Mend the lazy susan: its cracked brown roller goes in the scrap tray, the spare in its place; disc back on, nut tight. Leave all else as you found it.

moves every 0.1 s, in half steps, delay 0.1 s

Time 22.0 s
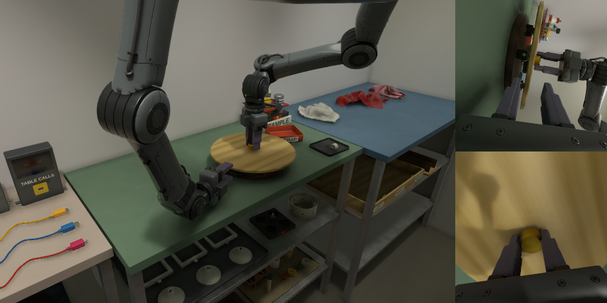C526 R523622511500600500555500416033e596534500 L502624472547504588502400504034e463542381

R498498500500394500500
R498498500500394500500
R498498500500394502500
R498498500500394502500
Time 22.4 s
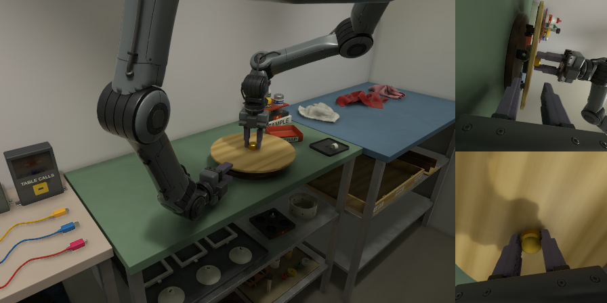C526 R523622511500600500599500483033e594528508 L502624472547504588502400504034e463542381

R500498500500394500500
R500498500500394500500
R500498500498394500500
R500498500498394500500
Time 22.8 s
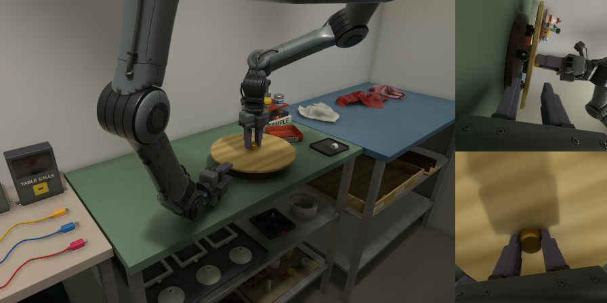C526 R523622511500600500579500561033e591522515 L502624472547504588502400504034e463542381

R500498500500394502500
R500498500498394502500
R500498500498394500500
R500498500498394500500
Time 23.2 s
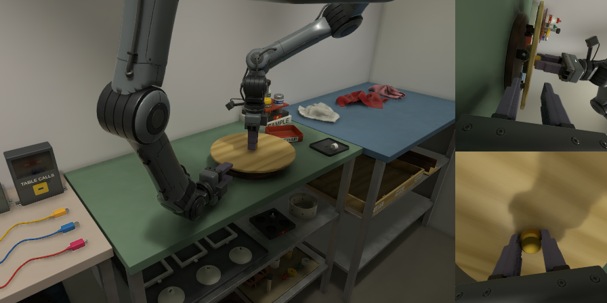C526 R523622510500600500510500600033e587515521 L502624472547504588502400504034e463542381

R500498500498394500500
R500498500498394500500
R500498500500394500500
R500498502500394500500
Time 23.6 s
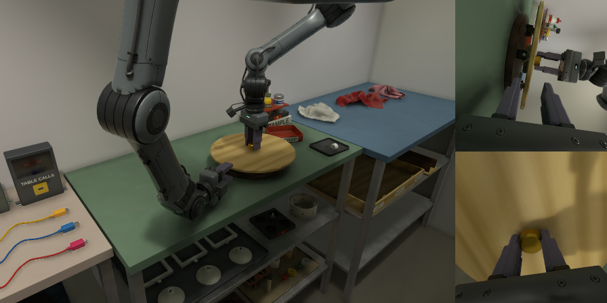C526 R523622510500600500434500575033e581508525 L502624472547504588502400504034e463542381

R500498502500422500500
R500498502500466500500
hold
hold
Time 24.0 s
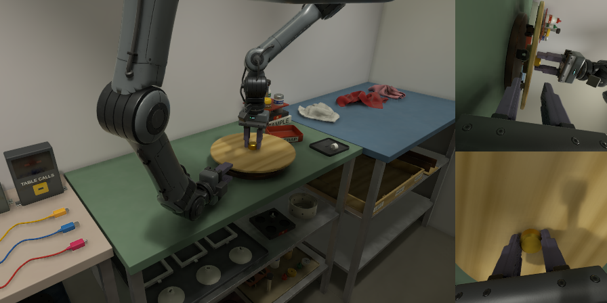C526 R523622510500600500404500528033e577503527 L502624472547504588502400504034e463542381

hold
hold
R500498502500500500510
R500498502500500500509
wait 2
